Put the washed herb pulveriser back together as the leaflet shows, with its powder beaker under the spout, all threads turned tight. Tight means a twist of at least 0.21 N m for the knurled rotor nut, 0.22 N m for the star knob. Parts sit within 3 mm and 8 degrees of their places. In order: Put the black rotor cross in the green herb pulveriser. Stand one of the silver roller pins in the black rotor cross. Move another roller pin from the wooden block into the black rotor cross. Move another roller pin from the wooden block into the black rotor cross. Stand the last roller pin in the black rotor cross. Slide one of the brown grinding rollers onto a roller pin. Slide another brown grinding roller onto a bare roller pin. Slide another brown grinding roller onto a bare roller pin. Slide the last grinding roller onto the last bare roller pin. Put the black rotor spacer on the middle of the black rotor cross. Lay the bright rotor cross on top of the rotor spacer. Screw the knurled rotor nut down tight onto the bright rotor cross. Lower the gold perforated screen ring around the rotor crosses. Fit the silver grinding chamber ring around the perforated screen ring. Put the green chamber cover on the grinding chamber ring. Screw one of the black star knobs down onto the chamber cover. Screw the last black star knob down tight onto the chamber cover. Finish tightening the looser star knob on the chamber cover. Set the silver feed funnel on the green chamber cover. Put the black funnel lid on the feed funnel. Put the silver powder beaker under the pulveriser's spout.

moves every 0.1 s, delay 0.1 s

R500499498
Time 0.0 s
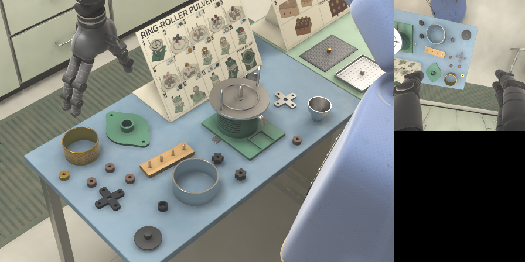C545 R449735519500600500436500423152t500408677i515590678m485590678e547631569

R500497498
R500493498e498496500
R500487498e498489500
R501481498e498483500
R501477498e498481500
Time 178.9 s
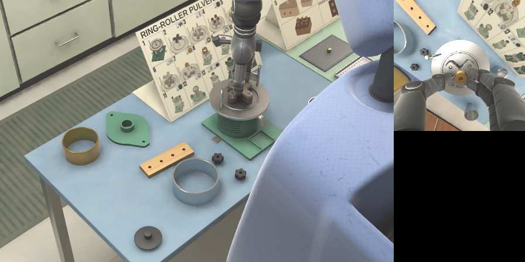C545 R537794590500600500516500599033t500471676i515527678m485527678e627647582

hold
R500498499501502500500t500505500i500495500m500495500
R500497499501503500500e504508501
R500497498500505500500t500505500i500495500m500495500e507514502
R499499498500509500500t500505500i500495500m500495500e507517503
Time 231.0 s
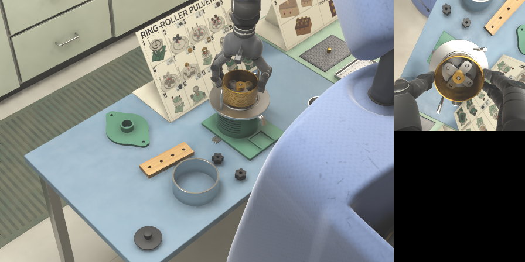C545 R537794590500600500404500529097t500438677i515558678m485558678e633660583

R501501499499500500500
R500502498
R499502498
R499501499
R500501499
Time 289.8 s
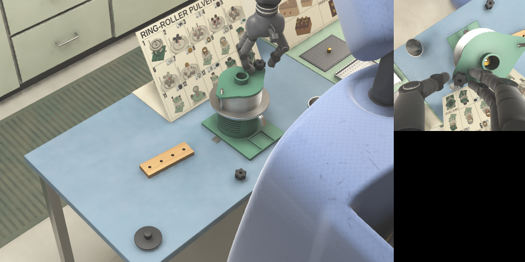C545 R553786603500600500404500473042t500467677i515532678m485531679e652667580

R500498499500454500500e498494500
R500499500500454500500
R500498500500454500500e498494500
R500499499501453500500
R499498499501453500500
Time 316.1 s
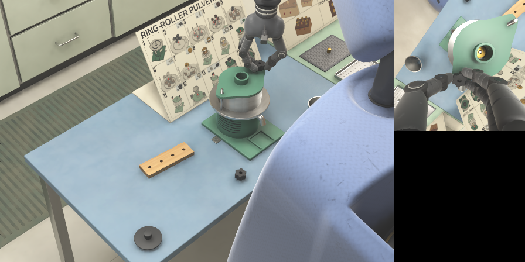C545 R552787603500600500403500525019t500477676i515514677m485522678e652670580

R499498499501517500500
R500498498500504500500
hold
hold
Rt500506498i500497499m500495498
Rt500500501i500499500m500499500e498494500
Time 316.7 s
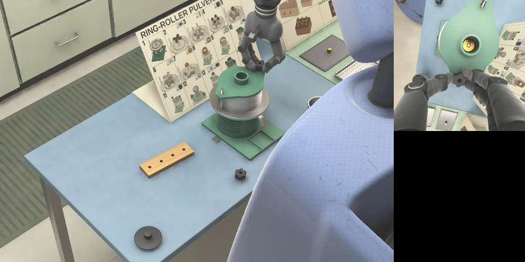C545 R552787603500600500417500556019t500477676i515514677m485522678e652671580

Rt500498500i500502500m500501500
R500498499t500497500i500503500m500503500
Rt500496500i500504500m500504500
Rt500492500i500513500m500508500
Ri500519500
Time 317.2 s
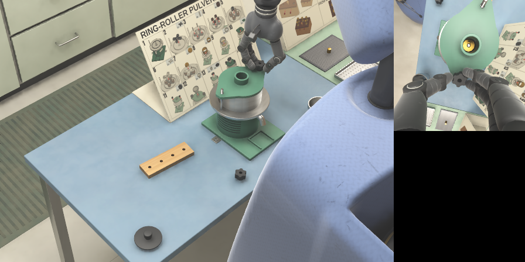C545 R552787603500600500417500556024t500474676i515516678m485525678e652669580

hold
Ri500507500
Ri500500501
Ri500498500
Re499495500
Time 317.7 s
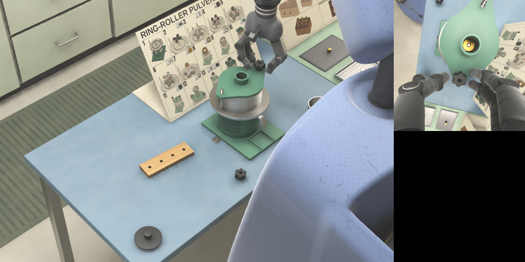C545 R552787603500600500417500556044t500467676i515534678m485532679e652669580

R500495498e498490500
R499490498e497489500
R498483496500499500500e498484499
R498477492500497500500e498481498
R497478484500488500500e499485498
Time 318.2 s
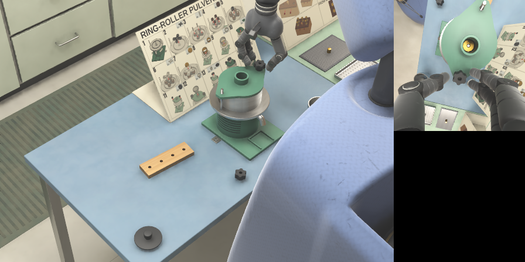C545 R552784603500600500417500555043t500467676i515532678m485532679e651663580

R494488473500475500500e499492499
R492497465500466500500e494498501
R491499461500461499500e492498502
R490499459499458499500e491495502
R490500459499458500500e491497502
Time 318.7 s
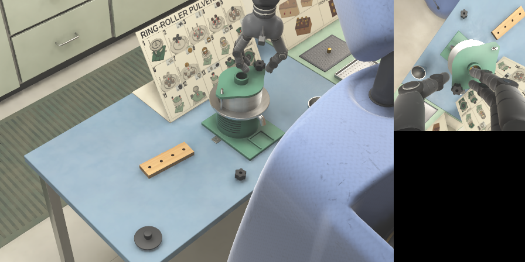C545 R548778588500600501400500510043t500467676i515532678m485532679e649657579

R491502460499459500500e490497502
R491506461500459500500
R492511463500459500500e488510504
R492516465499459500500
R493523467499459500500
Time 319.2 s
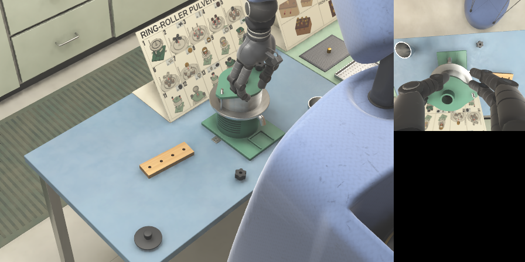C545 R543782568500600501423500436043t500467676i515532678m485532679e642656581

R493527471500458500500
R494530473500458500500e480515505
R495531475499458500500e483514505
R494532476499458501500e483518504
R495533477500458501500e483518504
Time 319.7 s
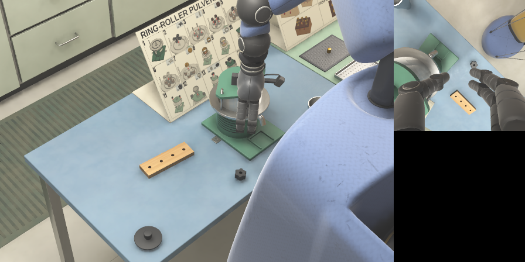C545 R540797553501600500493500400043t500467676i515532678m485532679e630663584

R495533478500459501500
R495531479500460501500
R496530480500464500500
R497526484500470500500e484516501
R498522489500479501500e493516501
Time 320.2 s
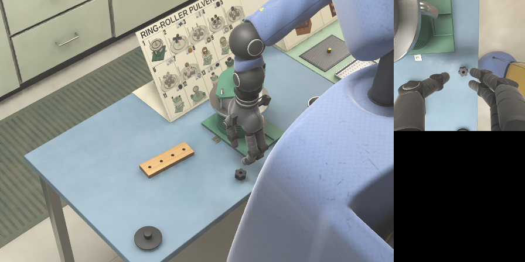C545 R537814543501600500559499419043t500467676i515532678m485532679e617674586

R499517492500490501500e505524500
R500512495e509525499
R500507498e508517499
R499503498
hold
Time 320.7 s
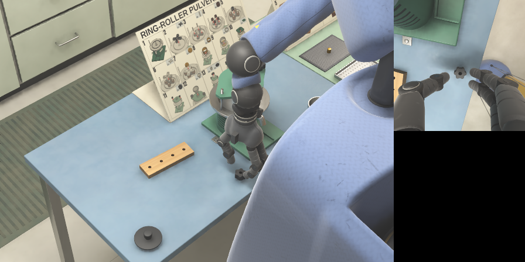C545 R537825538501600499577499437043t500467676i515532678m485532679e616684586

hold
hold
hold
hold
R500500499
R499501500
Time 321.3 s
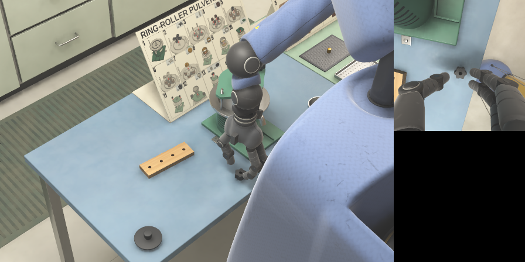C545 R537825538500600499577499436043t500467676i515532678m485532679e616684586

R499503500
R499504500501500500500
R500504500
R500503499
R500503499
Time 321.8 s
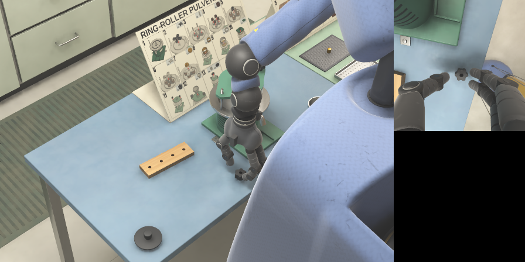C545 R536828539500600500577500436043t500467676i515532678m485532679e615686586

R499504499
R500504499
R500504498
R500503498
R500503499
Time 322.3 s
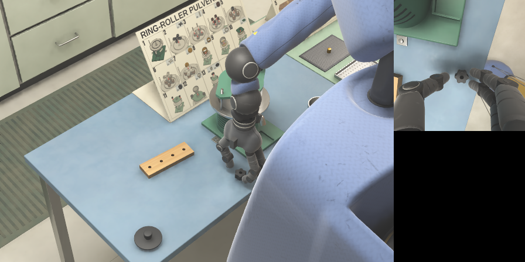C545 R536830539500600500577500436043t500467676i515532678m485532679e615688585

R499504499
R499504499
R500502499
R500500499
hold
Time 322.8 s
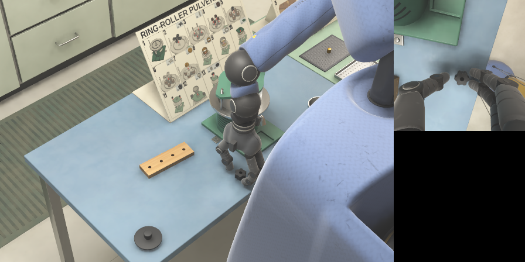C545 R536833539500600500577500436043t500467676i515532678m485532679e614690585

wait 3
R500499499t500505500i500496500m500494499
hold
Ri500496500
Rt500505500i500496500m500495500
Rt500505500i500496500m500496500
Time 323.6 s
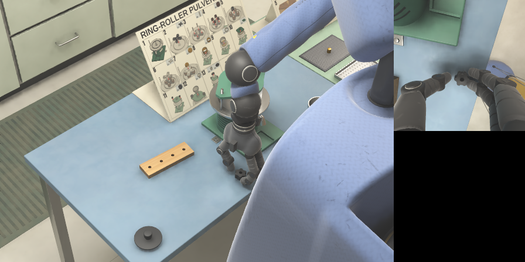C545 R536833539500600500577500436034t500471676i515529678m485527678e614690585

Ri500496500m500496500
Rt500505500i500496500m500495500
Rt500505500i500496500
Rt500501500i500501500m500499500
Rt500504498i500497499m500497499
Rt500508497i500494498m500494498
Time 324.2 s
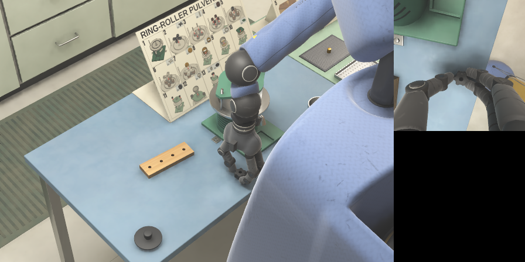C545 R536833539500600500577500436025t500476677i515524678m485523678e614690585

Rt500512495i500491497m500491496
Rt500511496m500491497
Ri500491497m500491497
hold
Ri500491498
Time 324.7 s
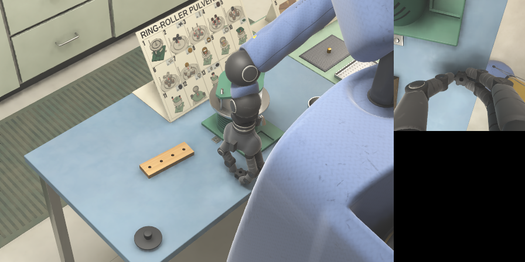C545 R536833539500600500577500436022t500478676i515523677m485522678e614690585

R500497499
R500494499
R499488500
R498481502500498500500e505487501
R497475505500491500500e505481501
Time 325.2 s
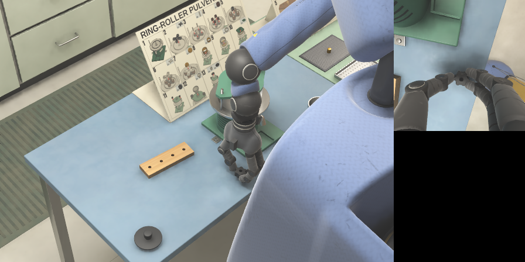C545 R536831539500600500577500436022t500478676i515523678m485522678e615688585

R497471508500479500500e506475501
R495468513500470500500
R494465515500465500500
R493464517500462500500
R493464518501461499500e506468499
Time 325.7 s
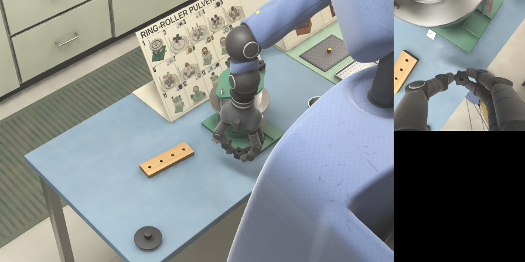C545 R534815545499600500596501474022t500478676i515523678m485522678e618675586

R494464518501462499500e502467497
R493463518500462499500e506469497
R493464518500461500500e509473496
R493463518500461500500e506472495
R493465518500462499500e504474495
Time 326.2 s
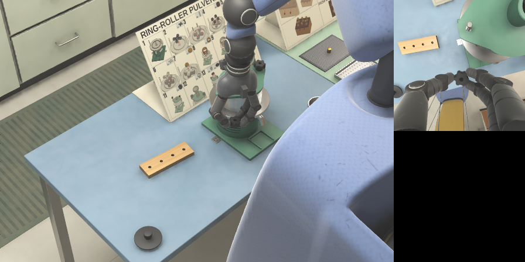C545 R530796556499600500589501545022t500478676i515523678m485522678e621657584

R492465519501462499500e504474495
R492467520501462500500e502476494
R491470523500463500500
R491479524500467499500
R491493524500474499500
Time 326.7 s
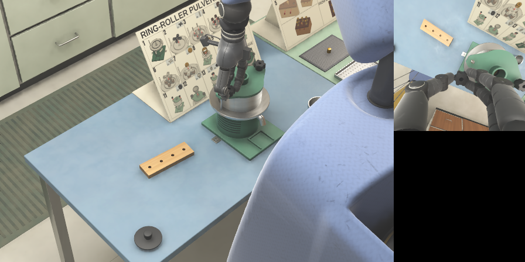C545 R526778567499600500537500593022t500478676i515523678m485522678e622643581

R492504518500482500500
R496510510
R499510503501498500500
R500506499
R499502498
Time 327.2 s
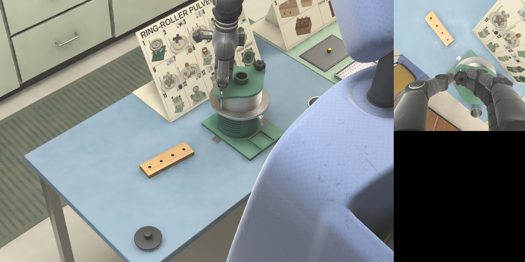C545 R523780576500600499509501600022t500478676i515523678m485522678e619643581

hold
hold
hold
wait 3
R500500499501500500500
R500501499502500500500
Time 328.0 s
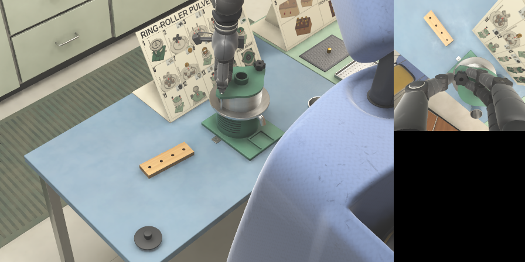C545 R523781576500600500510500600022t500478676i515523678m485522678e619644581

R500502499502500500500
R499502499
R499503499
R500503499
R500503498
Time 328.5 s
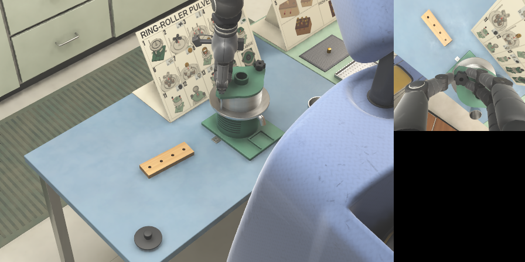C545 R523782577500600502510498600022t500478676i515523678m485522678e618645582

R500504498
R500505499
R500504499
R500503499
R500502499
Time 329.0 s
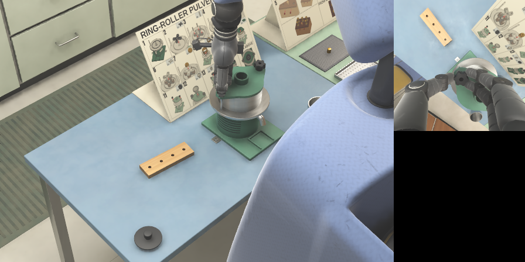C545 R523785577500600502510498600022t500478676i515523678m485522678e617646582

R500498498
hold
R500499499
hold
hold
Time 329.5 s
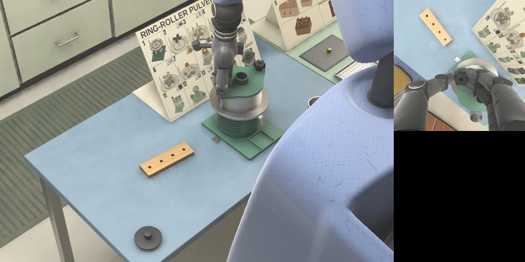C545 R523786576499600502510498600022t500477676i515523678m485522678e617647582

R499499499500512500500
R499498499500525500500
R499498499500536500500
R498499499500544500500e499510502
R498499499500547500500
